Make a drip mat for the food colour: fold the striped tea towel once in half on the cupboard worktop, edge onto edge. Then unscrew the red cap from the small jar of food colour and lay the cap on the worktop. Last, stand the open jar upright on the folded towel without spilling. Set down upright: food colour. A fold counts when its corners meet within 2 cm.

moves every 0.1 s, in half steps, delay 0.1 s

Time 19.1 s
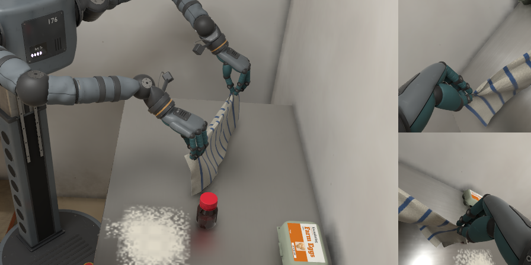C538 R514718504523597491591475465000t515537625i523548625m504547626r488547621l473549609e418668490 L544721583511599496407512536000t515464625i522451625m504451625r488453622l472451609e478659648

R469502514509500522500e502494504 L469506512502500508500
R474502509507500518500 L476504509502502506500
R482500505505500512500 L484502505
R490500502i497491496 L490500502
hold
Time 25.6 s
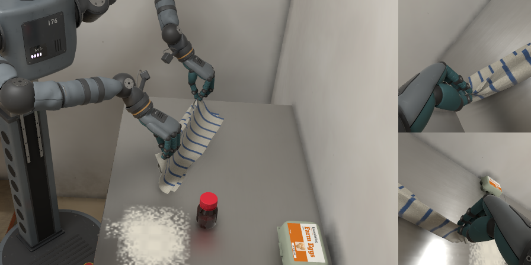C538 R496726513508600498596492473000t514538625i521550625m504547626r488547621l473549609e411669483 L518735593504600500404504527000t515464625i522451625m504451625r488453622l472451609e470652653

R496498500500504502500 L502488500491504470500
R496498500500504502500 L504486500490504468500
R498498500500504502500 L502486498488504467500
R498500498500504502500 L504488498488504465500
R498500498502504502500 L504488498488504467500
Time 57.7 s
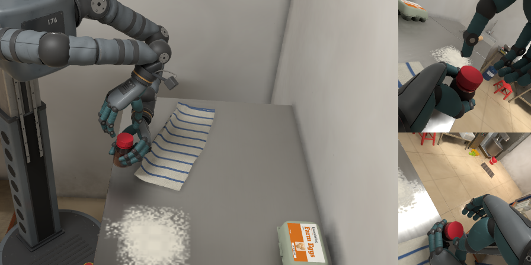C538 R466714516500600500415500447052t515515624i521581625m504583625r488583622l472585609e428652508 L463736514436540435429501570030t518475624i524431624m510429625r489456556l478458551e479703627

R504536504t500496500i500501500e508538510 L502498504511500485500
R500538500500498498500e504538502 L498500502506500492500
R496530500e502528500
Re502514502 L496498500i498516496m495527487
Rt500498500
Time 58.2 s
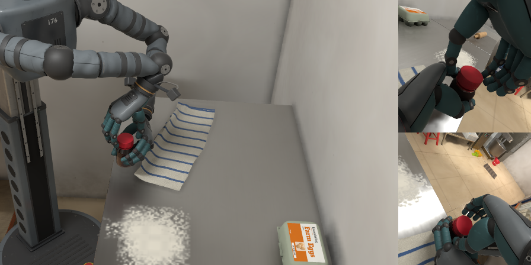C538 R468722516500600500417500445053t515514624i521582625m504583625r488583622l472585609e429661508 L464737515439549438429502571030t518475624i524431624m510429625r489456556l478458551e478703628

Rt500497500
Rt500504500i500494500m500495500r500494500l500495500
Ri500490500m500489500r500489500l500490500
Rt500504500i500495500r500495500l500490500
R496500500t500504500i500501500m500501500r500495500l500496500
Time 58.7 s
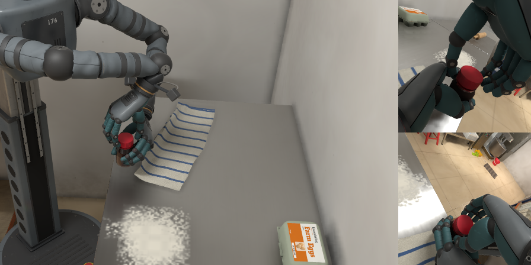C538 R468722516500600500417500445044t515517624i521576626m504577625r488575622l472577609e429662508 L464736515439549437429502571030t518475624i524431625m509429625r490456556l478458551e478703628

Ri500502500l500498500
Rt500503500i500501500m500502500
Rt500509498i500493499m500494499r500497500l500498500
Rt502525493i500483497m500489498
Rt504539483i499475493m501485496
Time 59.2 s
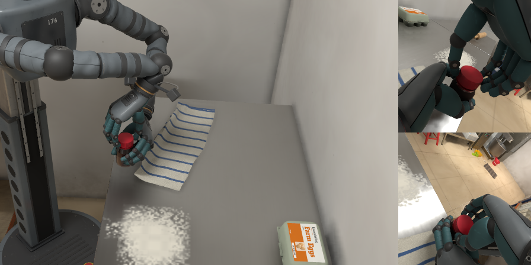C538 R468722517500600500417500445038t515524624i521576625m504577625r488571622l472573609e429662508 L464736515439549437429503571030t518475624i524431625m509429625r490456556l478458551e478703628

Rt505540482i499475493m501485496
Rt505542480i499472492m501483495r500498500l500498500 Lt499457480i499516496m496528486
R496498500500498500500m501482495l500497500
R496498500500494500500i498471491
R496498502500490500500 Lt498456479i498514496m507524488
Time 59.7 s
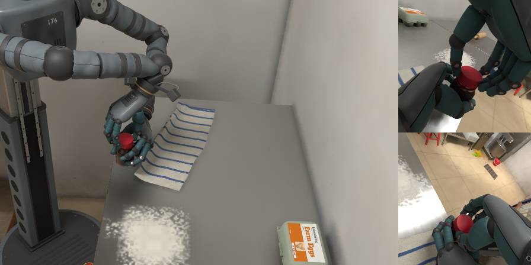C538 R468723516500600500417500444034t515526623i523575626m504577625r488569622l472571609e429662508 L463736515439549437429503571029t519476624i525433625m497431625r489456555l478458550e478703628

R496498502500484500500
R496498502500480500500e500502498
R494498500500478500500 Lt497456479m501525486
R494498500500476500500e493506488
R496498500500474498500
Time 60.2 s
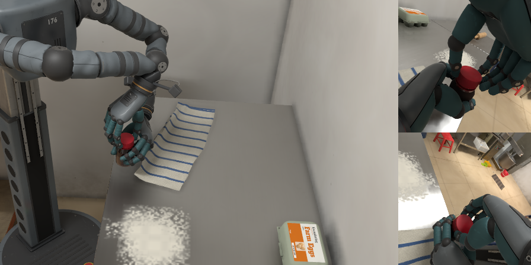C538 R468723517499600501428500430034t519526624i521575625m503575625r488568622l472570609e429661507 L464736515440549437429503570029t519475624i525433624m507430625r489456556l478458550e478703628

R496498500500474498500
R498496500498474500500t498542479m501485495e498498496
R498498500500474500500e496508492 Le510492496
R498498500500474498500
R496496500500474498500t493542480 L494500500500502500500
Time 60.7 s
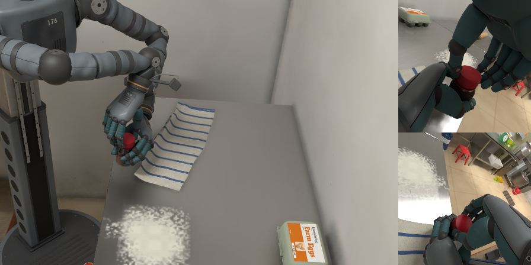C538 R468723517500600500448500414033t525526623i520575625m502573625r488568622l472570609e427662504 L464736515440550437428503570028t520475623i525433624m508430624r489456555l478458550e478703628

R496498500500472498500 Lt495457480i497512497
R496498502500470500500t490541480i501471491
R496498502500470500500e491504484
R496498500500470500500t487541480m503488497e491516482
R496498500500468500500t485541480
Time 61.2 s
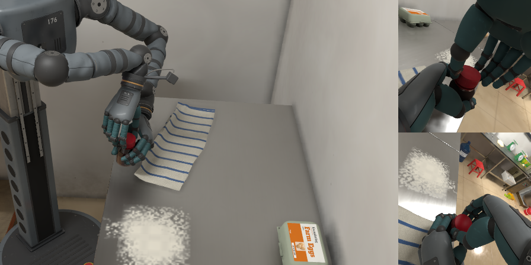C538 R468723517499600500468500405031t528527623i519575625m502571624r488568622l472570609e426661501 L464736515441550437428502569028t521474623i524433624m508430624r489457555l478458550e478703628

R496498502500464498500 Lt492458480
R496496502500462498500
R494498502500460500500e487500479
R496498502500466500500
R496498500
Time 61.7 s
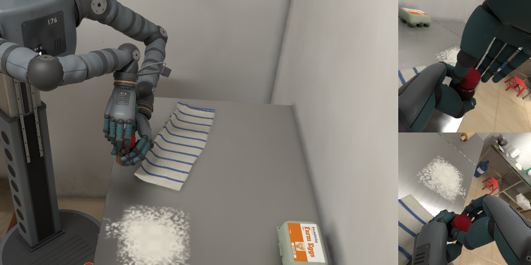C538 R468723518499600500498500400033t521527623i521575626m504575626r488568622l472570609e423662497 L464736515441550437428503569027t520475623i524434624m508430624r489456555l478458550e477704628

Rt494540480i499472491m501481493
Rt501539482i498474492r500492498
R494498498500500500500t506539482i497476492 Lt492457479i499510497
R492498498t510540483i497478493r501491497
Rt512541482r501493498
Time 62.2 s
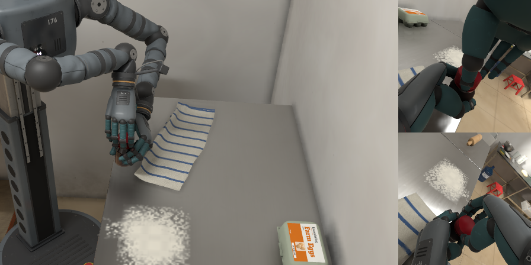C538 R468723518500600501503501400033t503526622i524571625m506577626r487569622l472570609e423662496 L463736515440550438429503571028t519476623i525435624m509431624r489456555l478458550e478703628

R492498498500488500500t511535487i497482495m499483495r501494498e494504490 Li498508498
R492498498500462500500t511531490i497485496m499485496e483512475
R492498498498436500500t510528491i497487496m499486496r500496499e472494463
R492498498498418500500t507525492i498487496m500487496r500499500
R490498498500408500500t503524493r500502501e445482443
